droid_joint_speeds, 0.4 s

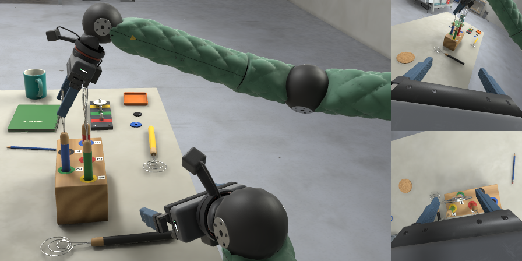R joints 81 -11 -53 45 -123 82 -5, 1010 295 281, 28 36 -89, 79 -62 0, 86. L joints -8 41 44 144 -103 77 5, 517 458 304, 83 -40 -40, -38 -92 13, 110. Torso joints 638. Camera 82 1008 750, 55 -72 -42, -78 -62 5

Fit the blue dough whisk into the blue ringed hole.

[0.00, -0.01, 0.00, -0.01, 0.00, 0.00, 0.00, 0.58, 0.00, 0.00, 0.00, 0.00, 0.00, 0.00, 0.00, 0.00, 0.000]
